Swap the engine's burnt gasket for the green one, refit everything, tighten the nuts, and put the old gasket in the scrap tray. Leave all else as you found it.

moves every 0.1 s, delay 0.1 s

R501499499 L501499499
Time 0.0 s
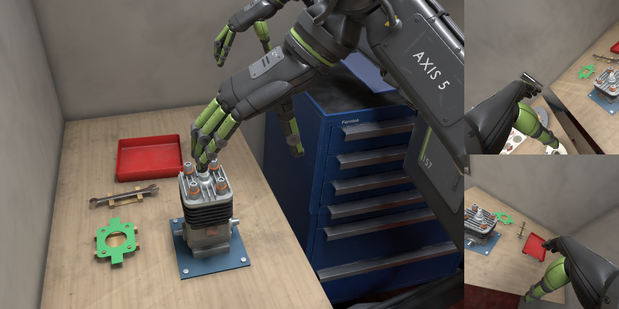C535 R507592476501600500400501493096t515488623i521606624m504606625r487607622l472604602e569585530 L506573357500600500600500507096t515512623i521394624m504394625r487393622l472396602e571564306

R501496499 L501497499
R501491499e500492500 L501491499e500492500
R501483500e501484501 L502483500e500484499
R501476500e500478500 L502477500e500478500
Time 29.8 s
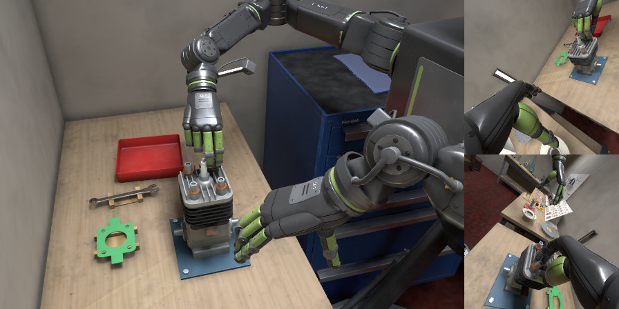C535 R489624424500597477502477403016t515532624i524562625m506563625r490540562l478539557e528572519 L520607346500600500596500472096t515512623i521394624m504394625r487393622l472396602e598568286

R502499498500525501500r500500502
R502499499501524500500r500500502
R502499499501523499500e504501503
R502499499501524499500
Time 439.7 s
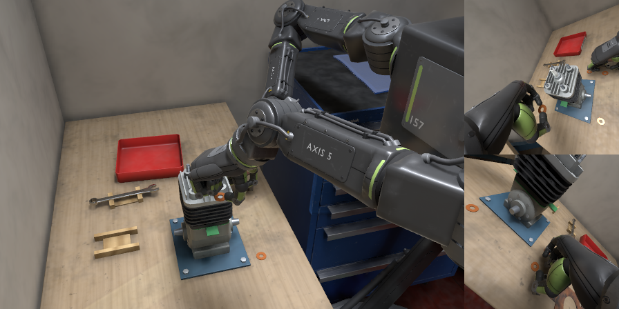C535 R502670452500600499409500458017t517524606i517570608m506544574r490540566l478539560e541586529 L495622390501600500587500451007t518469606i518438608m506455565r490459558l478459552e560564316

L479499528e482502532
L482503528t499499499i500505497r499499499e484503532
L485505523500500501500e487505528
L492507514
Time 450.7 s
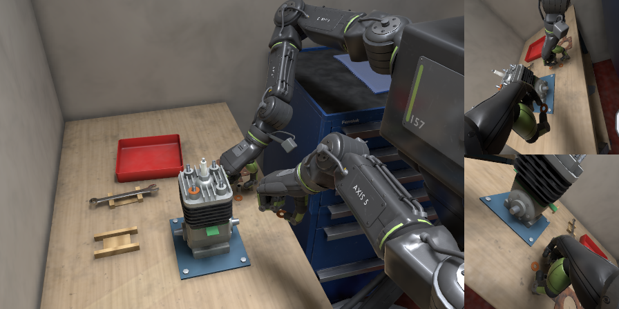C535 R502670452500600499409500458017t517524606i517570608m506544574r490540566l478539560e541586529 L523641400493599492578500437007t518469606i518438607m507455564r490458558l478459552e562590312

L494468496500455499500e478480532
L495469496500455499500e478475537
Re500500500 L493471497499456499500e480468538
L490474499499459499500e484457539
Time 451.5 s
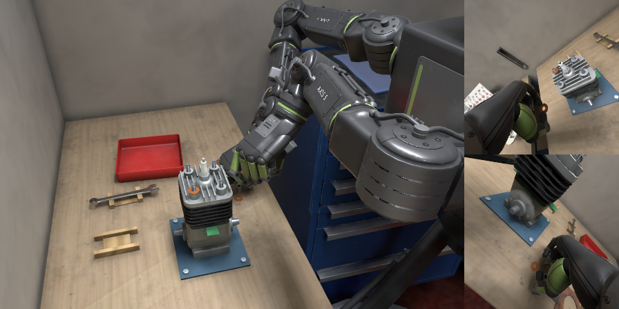C535 R502671452500600499409500458017t517524606i517570608m506544574r490540566l478539560e541586529 L510621401506599491587499548007t518469606i518438607m507455564r490458558l478459552e548569340

L469501513500480500500e494505542
L473503511500483501500e497505537
L483506507500489501500e499504526
L494507503e499505514
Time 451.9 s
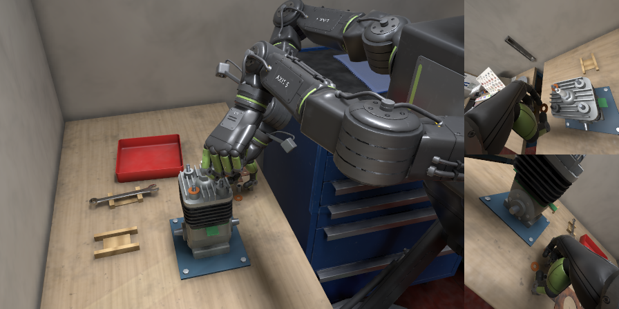C535 R502671452500600499409500458017t517524606i517570608m506544574r490540566l478539560e541586529 L497622406509599493570499571007t518469606i518438607m507455564r490458558l478459552e545571357

L499505500
L501501499500500501500
hold
hold
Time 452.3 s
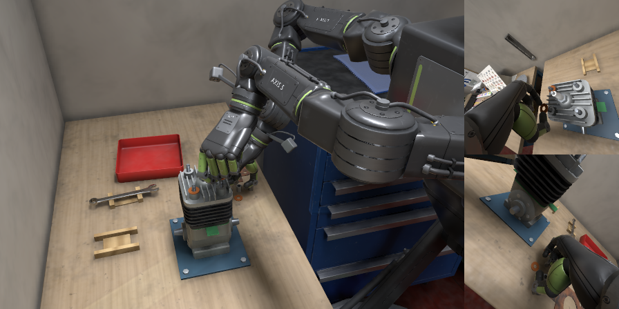C535 R502670452500600499409500458017t517524606i517570608m506544574r490540566l478539560e541586529 L496624407508599493569500573007t518469606i518438607m507455564r490458558l478459552e545572360

L501500500
L501501500
L502502499
L502503499
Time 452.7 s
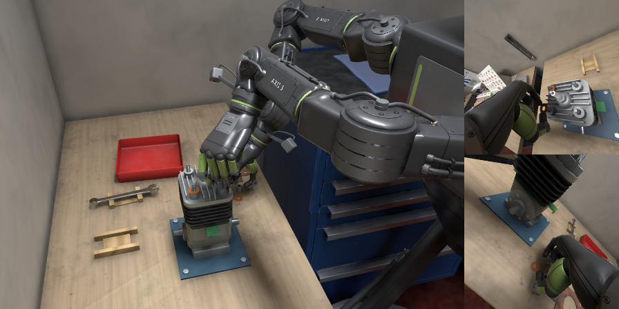C535 R502670452500600499409500458017t517524606i517570608m506544574r490540566l478539560e541586529 L496625407508599493569500572007t518469606i518438607m507455564r490458558l478459552e545572360

L501503499
L501503500
L502503500
L502503499
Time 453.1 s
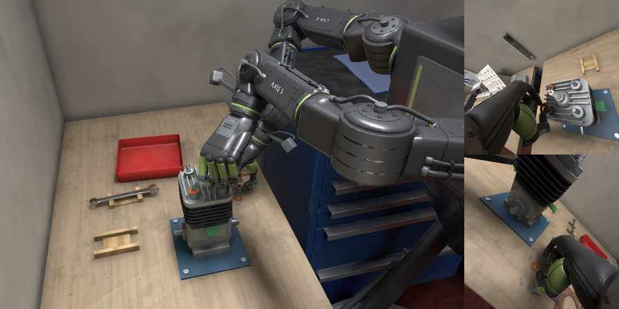C535 R502670452500600499409500458017t517524606i517570608m506544574r490540566l478539560e541586529 L496627407508599493569500572007t518469606i518438607m507455564r490458558l478459552e545573361

L501504499
L501504499
L502503499
L502502499
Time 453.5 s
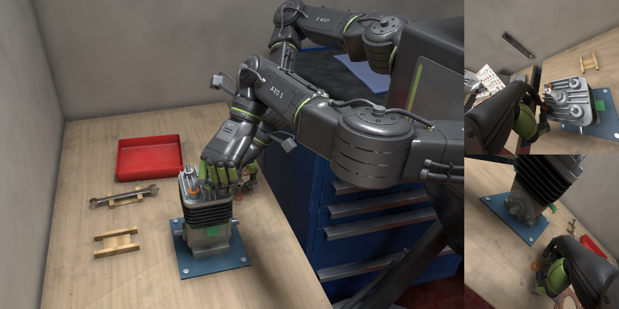C535 R502670452500600499409500458017t517524606i517570608m506544574r490540566l478539560e541586529 L496629407508599493569500572007t518469606i518438607m507455564r490458558l478459552e545575361

hold
hold
hold
Lt500499500i500502499
L501498500501501500500t501500500i500501500
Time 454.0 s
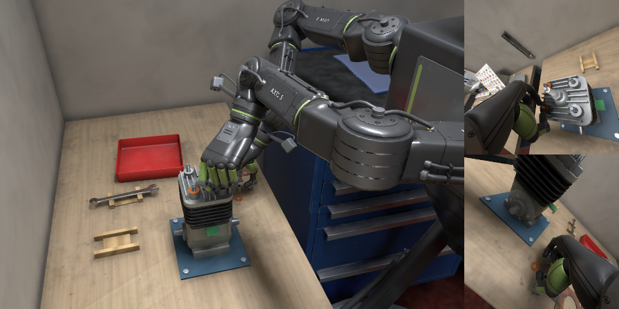C535 R502670452500600499409500458017t517524606i517570608m506544574r490540566l478539560e541586529 L496630407508599493569500572007t518469606i518438607m507455564r490458558l478459552e545575360

Lt500502500i500498500
L502498499500499500500t500505500i500495500
R501497500500498501500 L502498499t499508500i499492500m500501503r500500502l500500502
R499494500500496501500 L501496500t499506500m500501505r500502503l500500503
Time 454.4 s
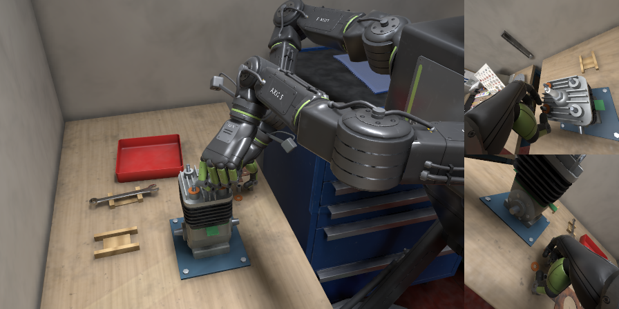C535 R502670452500600499409500458017t517524606i517570608m506544574r490540566l478539560e541586529 L496629407508599493569499573012t518472606i518435607m507455564r490458558l478459552e545575360

R498492500500494500500 L501493500m500500506r500501506l500501503
R497490501500492500500 L502489499m500500506l500500503
R496489501500491500500 L502484499m500500505r500500504l501502503
R496488500500491500500 L501481499l501502503
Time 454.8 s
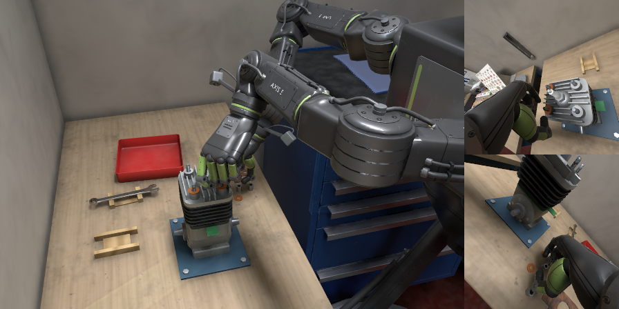C535 R500667452500600499414499449017t517524606i517570608m506544574r490540566l478539560e543584530 L496626407508599493569499573018t517477606i517430608m507456571r490460563l478459556e545574360

R496488501500492500500 L501483499r500500502l501501503
R497489501500492500500 L502487499m500500501
R498491500500493500500 L502492499
R498493500500496500500
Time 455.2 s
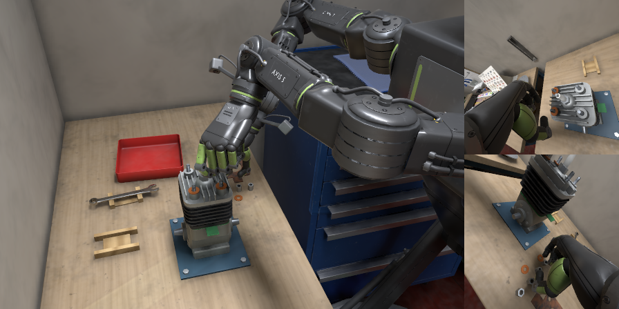C535 R498662453500600499421499438017t517524606i517570608m506544574r490540566l478539560e546582532 L496620407508599493569499573018t517477606i517430608m506456574r490460566l479461559e545571360

R500496500500498500500
R501498499
R501499499
hold
hold
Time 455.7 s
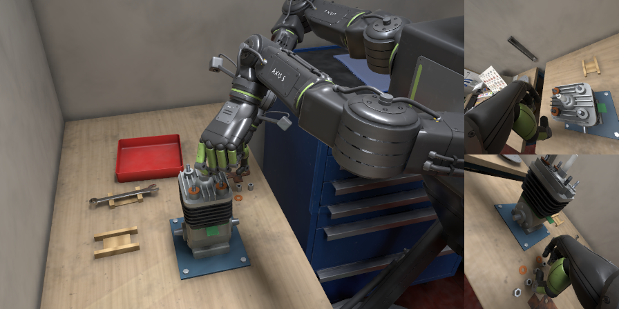C535 R498661453500600499423499436017t517524606i517570608m506544574r490540566l478539560e547582532 L496620407508599493569499573018t517477606i517430608m506456574r490460566l479461560e545570360

hold
Rt500499501i500501502
Rt501494509i500508511m499501512
Rt503483517i502522517m499509532
Rt499471516i506531514m499538547
Rt500472509i505526505m501559538
Rt498480501i503510500m501553519
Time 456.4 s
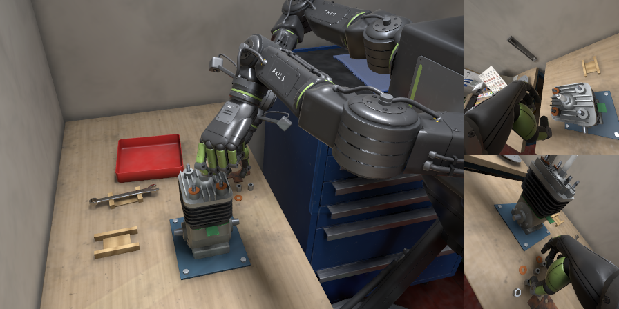C535 R498661453500600499423499436037t518514619i517586623m505546596r490540566l478539560e547582532 L496620407508599493569499573018t517477606i517430608m506456574r490460566l479461560e545570360

Rt498491499i503504499m501527503
Rt498496499m500511499
hold
Rm500503500
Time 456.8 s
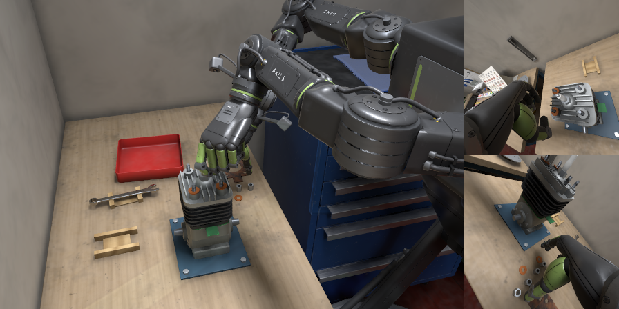C535 R498661453500600499423499436096t516489623i523604625m506603625r490540566l478539560e547582532 L496620407508599493569499573018t517477606i517430608m506456574r490460566l479461560e545570360

R501499500500497500500t500511501i500488501m500488500 L503499497500501500500
R499499500500492501500m500488500 L506497493500503500500
R497499500500486501500t500515501i500487500m500488500 L509496489501505501500e501492484
R496499500499481501500t500512500i500490500m500488500 L511495484501506501500e503485478
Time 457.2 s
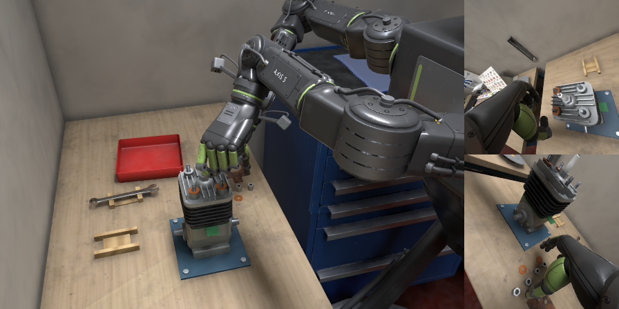C535 R497661453499600499427499432085t515496624i524595626m506597625r490540566l478539560e547582532 L497619406508599493570499571018t517477606i517430608m506456574r490460566l479461560e545570358

R494499500498478501500t500513500i500489500m500488500 L513494481501506500500e504486476
R494500501498477501500t500513500i500488500m500488500 L514494482501507500500e505489475
R494500501499477501500t500512500i500489500m500488500 L514495482500507500500
R493499500499476501500t500510500i500488500m500488500 L514494480500508501500
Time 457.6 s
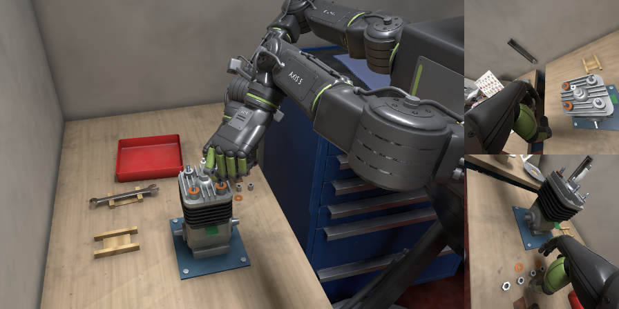C535 R494662453499600496451496413057t515511624i524582626m506583625r490540566l478539560e546582532 L502617399506600494577499564018t517477606i517430608m506456574r490460566l479461560e547564346

R493499500498474501500t500509500i500495500m500493500 L515494479501508501500e509492471
R494499500497473501500t500502500i500494500m500495500 L515495475501509500500e513486469
R493499500497472500500t500503500m500497500 L515497471501510500500e516488466
R493499500498472500500t500502499l501500499 L515499468502511500500e519496461
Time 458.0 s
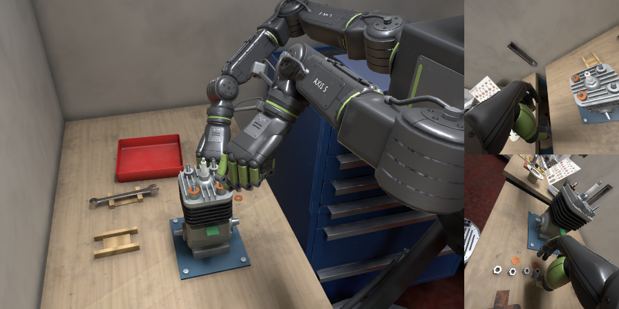C535 R490662454498600494486493401036t515522624i524573626m506573625r490540566l478539560e540584529 L508615389504600494584500553018t517477606i517430608m506456574r490460566l479461560e552560333

R493499500498473500500t499500500l501500500 L514500466502512500500e522502458
R494500500498478500500t500505499i500497499m500497499l501500499e480504484 L514501465501512500500
R496502500499484500500t500499501i500500499m501500500 L514501465501512500500e528512457
R498503500500491501500t500501500i500501500 L514501465502512501500e532514459
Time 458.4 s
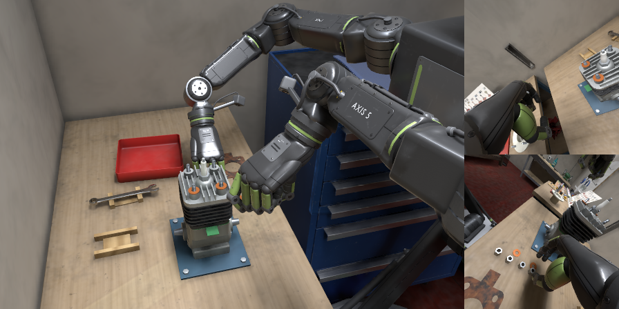C535 R487662454502600490525490404031t515523624i524569625m506570625r490540566l479539560e532587522 L514616375503600495593499538018t517477606i517430608m506456574r490460566l479461560e562560314

R501505500m500501500 L514501465502512501500
R502505500500500500500 L514501465501512500500
R501505500l500500501 L514500465501512500500
R500505500 L514501466502512500500
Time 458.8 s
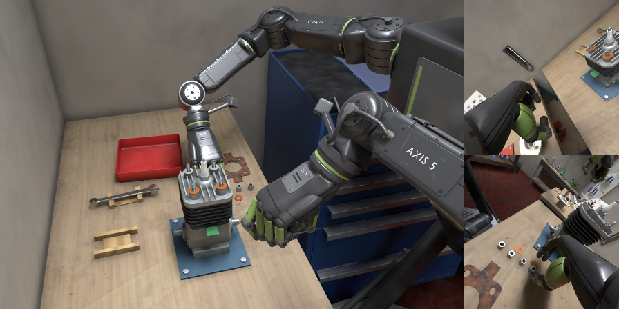C535 R486665454502599490533490406031t515524624i524570625m506570625r490540566l479539559e529588520 L519617359501600497598500520018t517477606i517430608m506456574r490460566l479461560e579565297

R501503499 L513501465502511500500
R501501499 L511501470501510501500
L509500479501507501500e528504489
L506500488500504500500e515500495
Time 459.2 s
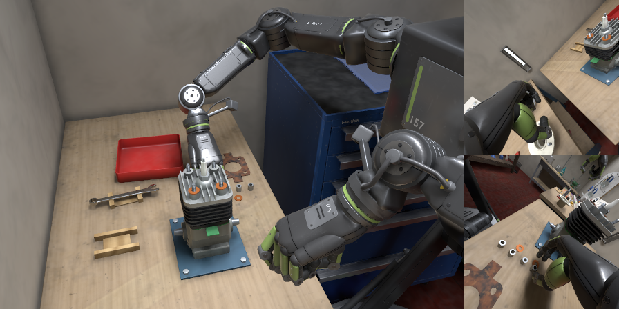C535 R486667454502599490532490406031t515524624i524570625m506570625r490540566l479539560e529589519 L524617345500600499600500503018t517477606i517430608m506456574r490460566l479461560e598570286

hold
hold
hold
R502502501500510500500t500502500i500497500m500498500
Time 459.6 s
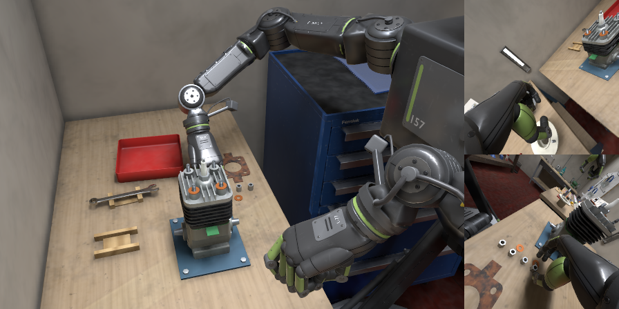C535 R486667454502599490532490406031t515524624i524570625m506570625r490540566l479539560e529588519 L526618342500600500600500499018t517477606i517430608m506456574r490460566l479461560e602570285

R503505502500519500500t500504500i500495500m500496500
R503507502500514500500i500495500
R502507501500505501500t500504500i500495500m500496500
R501505500t500503500i500495500m500496500
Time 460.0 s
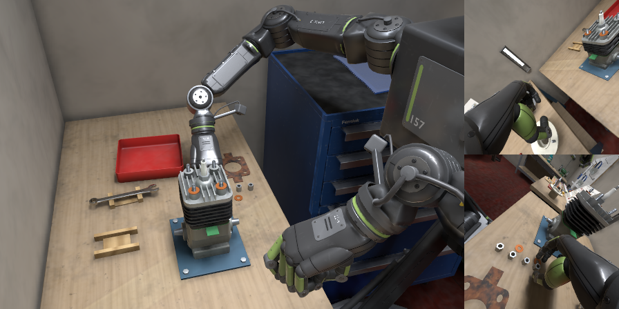C535 R486669455501599490515490402024t515527624i524566625m506567625r490540566l479539560e532588522 L526618342500600499600500499018t517477606i517430608m506456574r490460566l479461560e602570285

R500503499t500503500i500495500m500496500
R500501499500500500500t500503500i500495500m500496500
R501499500500501500500t500504500i500494500m500496500
Ri500494500m500496500
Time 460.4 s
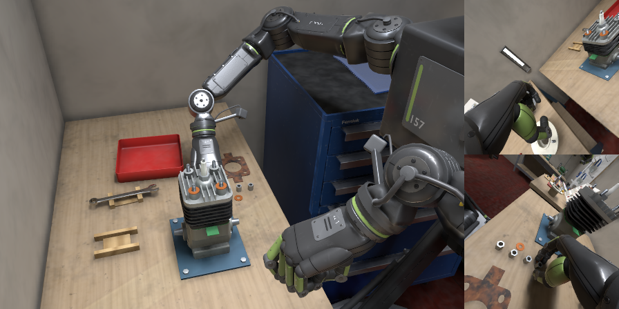C535 R486671454500599490514490402016t515530624i524560626m506562625r490540566l479539560e532589522 L525618342500600499600500499018t517477606i517430608m506456574r490460566l479461560e602570285

R502499500500499500500t500504500i500494500m500496500
Rt500504500i500494499m500496500
Rt500499500m500498500
Rt500504499i499498499m500499499l500500499
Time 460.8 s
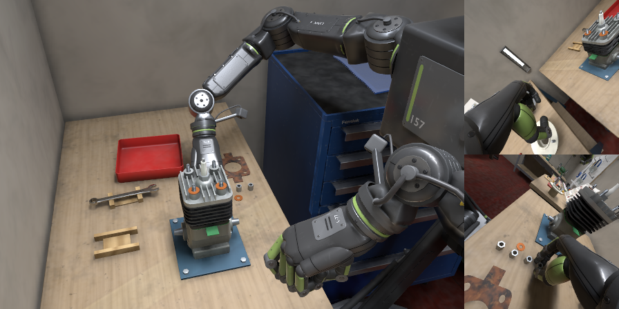C535 R486671455501599490514490402007t515534624i524554626m506558625r490540566l479539560e532589522 L526618342500600499600500499018t517477606i517430608m506456574r490460566l479461560e602570285

Rt501510497i498496499m500496498r500500497l500500497
Rt501516495i498495498m500495497
R501497499t501514495r500500497l501500497
R501494499t501514495i498492497m500493497r500500497l501501498
